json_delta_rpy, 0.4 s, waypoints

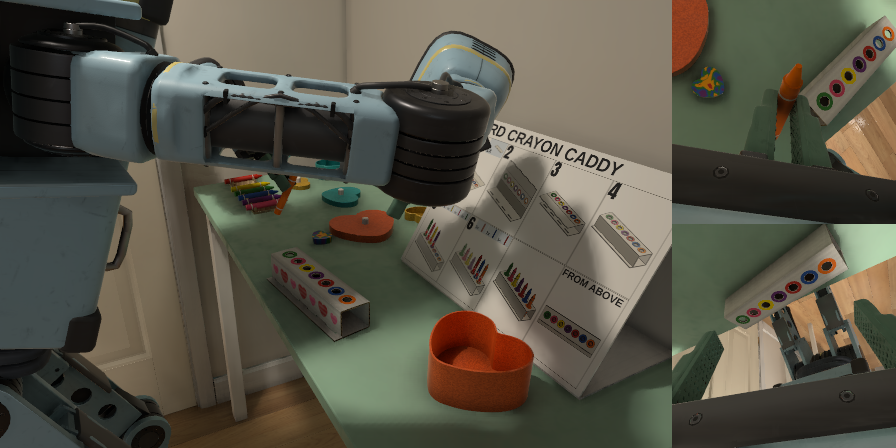R 459 -195 193, -42 20 -88, -42 -91 -1, 110. L 403 48 148, 29 -60 -74, -78 -60 19, 13. Base. Camera -2 -818 500, 46 78 -42, 86 -52 -2

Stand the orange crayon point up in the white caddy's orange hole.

{"right": {"position": {"x": 0.0, "y": 0.0, "z": 0.1}}, "left": {"position": {"x": -53.5, "y": -99.7, "z": -28.9}, "rotation": {"roll": -13.8, "pitch": -21.5, "yaw": -10.8}, "grip": 0.08}, "base": {"forward": 0.1, "left": 0.0, "turn_left": 0.0}}
